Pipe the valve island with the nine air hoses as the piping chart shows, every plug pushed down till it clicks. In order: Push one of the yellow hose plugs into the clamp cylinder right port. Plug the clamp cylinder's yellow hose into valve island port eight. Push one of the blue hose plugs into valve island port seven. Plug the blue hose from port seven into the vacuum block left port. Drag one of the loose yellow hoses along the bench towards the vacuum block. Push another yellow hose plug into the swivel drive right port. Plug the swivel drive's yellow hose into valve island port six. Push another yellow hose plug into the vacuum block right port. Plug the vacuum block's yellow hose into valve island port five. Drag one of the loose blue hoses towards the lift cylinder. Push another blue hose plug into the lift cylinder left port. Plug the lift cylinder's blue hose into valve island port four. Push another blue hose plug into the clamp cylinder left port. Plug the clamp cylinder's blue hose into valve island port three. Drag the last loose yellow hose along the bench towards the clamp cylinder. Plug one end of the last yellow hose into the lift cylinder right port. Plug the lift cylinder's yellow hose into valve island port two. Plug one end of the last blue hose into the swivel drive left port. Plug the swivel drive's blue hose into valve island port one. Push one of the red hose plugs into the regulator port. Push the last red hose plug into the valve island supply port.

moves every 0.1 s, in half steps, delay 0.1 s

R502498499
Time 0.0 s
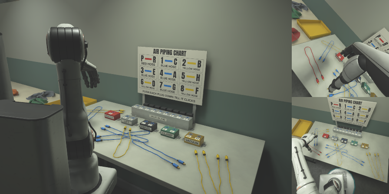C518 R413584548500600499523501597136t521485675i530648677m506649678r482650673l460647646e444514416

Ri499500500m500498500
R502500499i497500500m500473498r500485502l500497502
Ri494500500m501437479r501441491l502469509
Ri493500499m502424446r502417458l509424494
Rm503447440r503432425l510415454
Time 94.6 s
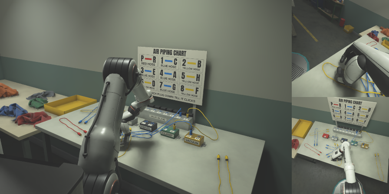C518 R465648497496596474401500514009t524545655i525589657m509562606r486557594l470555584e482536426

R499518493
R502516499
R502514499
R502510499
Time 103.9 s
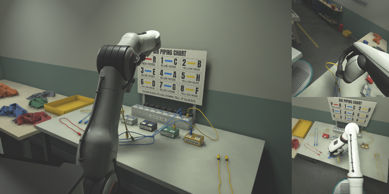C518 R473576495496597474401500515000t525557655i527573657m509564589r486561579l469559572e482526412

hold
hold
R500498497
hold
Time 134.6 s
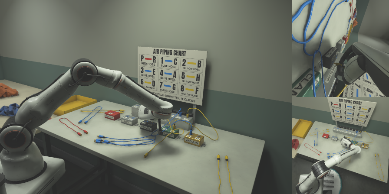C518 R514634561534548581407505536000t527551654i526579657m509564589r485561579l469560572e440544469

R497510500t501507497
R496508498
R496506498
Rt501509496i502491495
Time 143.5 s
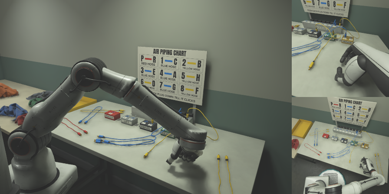C518 R534645470460587530560500580010t524544654i525589657m509562605r486557594l470555584e455538430

hold
hold
hold
R497488500
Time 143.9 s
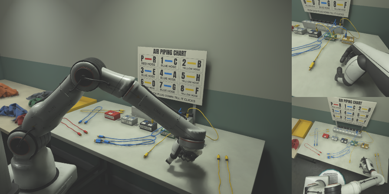C518 R534645470460587530560500580010t524544654i525589657m509562605r486557594l470555584e455538430

R497478500500500497500
R495474504499496496500
R492478506499490496500
R487486513499478496500
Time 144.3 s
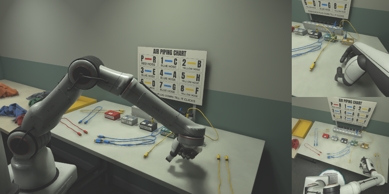C518 R534642470462588529559499581010t524544654i525589657m509562605r486557594l470555584e453536430

R481492518500468497500
R475498526500458497500
R472498528500452497500
R470498530500448497500
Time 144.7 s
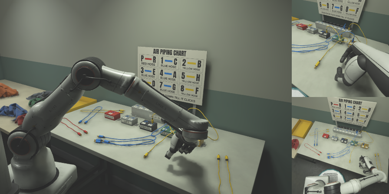C518 R531640473459589520540498592010t524544654i525589657m509562605r486557594l470555584e456538433

R469498528499446498500
R469498531497446497500
R467498532497444497500
R466498531497442500500
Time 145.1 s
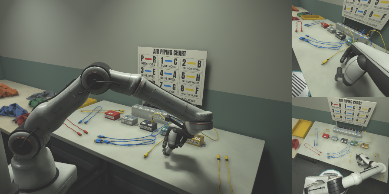C518 R524639479458591502501498600010t524544654i525589657m509562605r486557594l470555584e461543439

R467498529497442500500
R467498529496442501500
R466498531496440501500
R464498532494440502500
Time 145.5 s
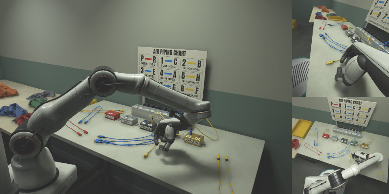C518 R517639485464591480454501589010t524544654i525589657m509562605r486557594l470555584e464550452

R463498530495440504500
R464498529494442505500
R468500524494446505500
R472504520494456505500
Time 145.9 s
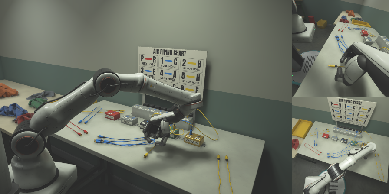C518 R511639489474590465423502564010t524544654i525589657m509562605r486557594l470555584e463553461

R480508514494468505500
R489518506495484507500
R494528502497494505500
R496526498498500504500
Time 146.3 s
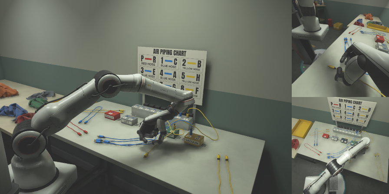C518 R508641492481588456409501542010t524544654i525589657m509562605r486557594l470555584e463556468

R497516500
R499506498
R497500500500500500500
hold
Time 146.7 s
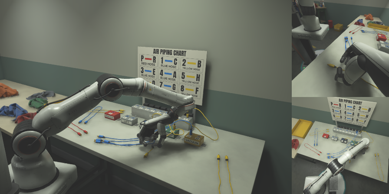C518 R508645492479587455409500542010t524544654i525589657m509562605r486557594l470555584e464560469

hold
hold
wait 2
R488510482
R481520467
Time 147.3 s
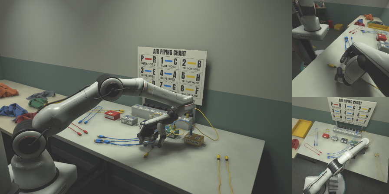C518 R508645492479587455409500542010t524544654i525589657m509562605r486557594l470555584e464560469

R481524464
R486520473
R489514480500500500500
R491508486
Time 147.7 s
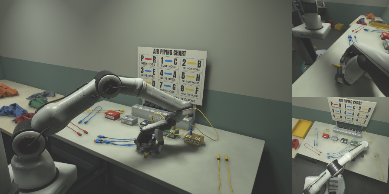C518 R504651485479587455409500542010t524544654i525589657m509562605r486557594l470555584e463556466

R494504492
R497504497
R500506500
R498508501
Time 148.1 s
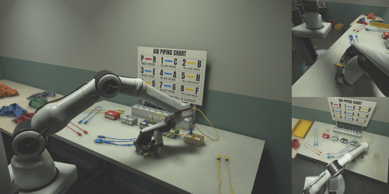C518 R504652484479587455409500542010t524545654i525589656m509562605r486557594l470555584e463555466

R497508500
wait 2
Rt499504501i500496501
hold
Ri500496501
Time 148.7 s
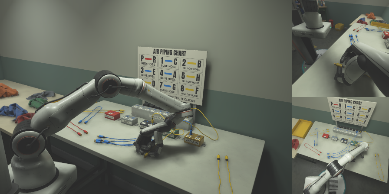C518 R504652484479587455409500542007t525546654i525586656m509562605r486557594l470555584e463555466

Rt499503501i500496501
Ri500496501
Rt499503500i501496500
Rt499503500i501496500
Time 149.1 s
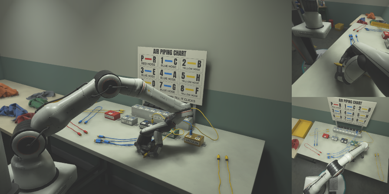C518 R504652484479587455409500542001t526549655i526582656m509562605r486557594l470555584e463555466

Rt499501499i500498499r500500499
Rt499507497i501493497m500500496r500500496l501501497
Rt500513494i502488493l501501496
Rt500515494i502487493m500500495r500500496
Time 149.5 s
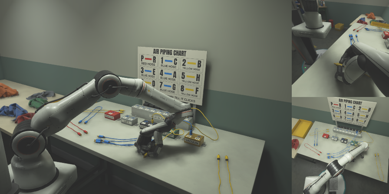C518 R504652484479587455409500542000t526550653i526579655m509562603r486557592l470556583e463555466

Ri502487493m500500495r500500496l501501496
Rt501515494r500500496
Rm500500496r500501496l501501497
Rm500500496r500501496l500501497
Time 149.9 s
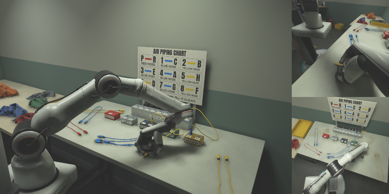C518 R504652484479587455409500542000t526551653i526579655m510562597r486557587l470557578e463555466

hold
R497498500500500500500m500500496r500501496l500501497
R496482498500500497500m500500496l500501497
R496458501503502495500
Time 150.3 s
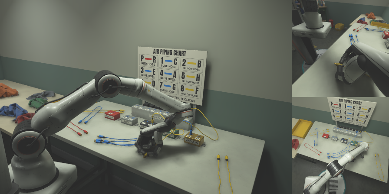C518 R504652484479587455409500542000t526552654i526579655m510563592r486558582l470558574e463555466

R498434504508502491500t501512494i503488494m500501497r499502498
R507428515518506488500t501511495i502489495l500501499
R514436530530512486500t501512495i502487494
R522444546541516484500t501514493i502486492r500502499
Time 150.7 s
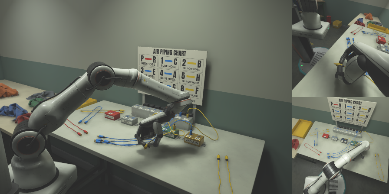C518 R505639487485592464411503545000t525552654i526579656m510563589r486560580l469560572e458546463

R530446558552518481500
R535448567555520478500t501513494i502488493r500501499
R536450572556520477500t502514493i503486492
R534454576553520477500
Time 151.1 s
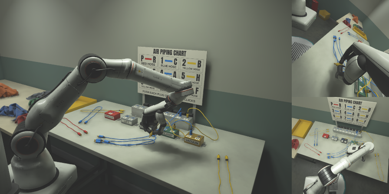C518 R513629503497600501418497557000t525552654i526579656m510564589r486561579l469560572e452538456

R534458576549518475500
R535462577544518474500
R535466577541518474500
R533470581538516474500
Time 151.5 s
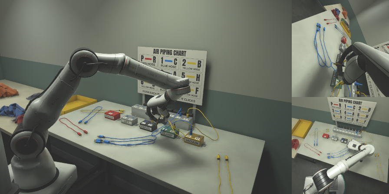C518 R523619524519591537426489567000t526552654i529579656m510564589r486561579l469560572e444531452

R532474580534516475500
R534478583530516473500
R532484583527516473500
R531486586523516471500
